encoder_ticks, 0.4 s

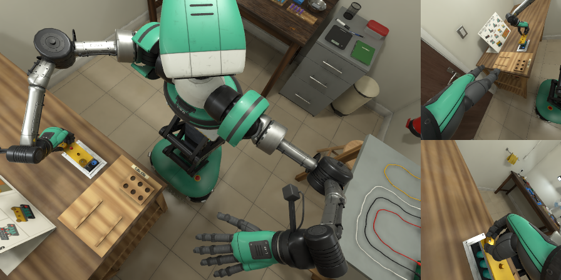R joints 112 35 -120 78 -76 111 -5, 489 -285 954, -1 -1 -100, -74 -67 1, 15, tips 15 32 124, 21 61 125, 4 64 125, -13 57 121, -28 59 109. L joints 52 96 -7 102 125 -98 -12, 342 387 1223, -17 -9 -98, -79 61 8, 49, tips 69 -87 87, 34 -146 93, 6 -157 98, -23 -147 95, -49 -123 82. Torso joints 261. Base. Camera 439 268 1798, -39 -15 -91, -62 77 14
3321,2451,684,2939,1184,3307,1987,15,15,32,124,21,61,125,4,64,125,-13,57,121,-28,59,109,2636,3141,1964,3204,3465,928,1907,49,69,-87,87,34,-146,93,6,-157,98,-23,-147,95,-49,-123,82,261,0,0,2048

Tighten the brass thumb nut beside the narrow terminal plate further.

3328,2457,683,2966,1171,3303,1974,15,15,31,124,21,62,125,4,65,125,-13,58,121,-28,60,109,2641,3145,1957,3203,3468,931,1904,49,69,-88,87,34,-146,93,5,-157,98,-23,-148,93,-48,-124,83,261,0,0,2048
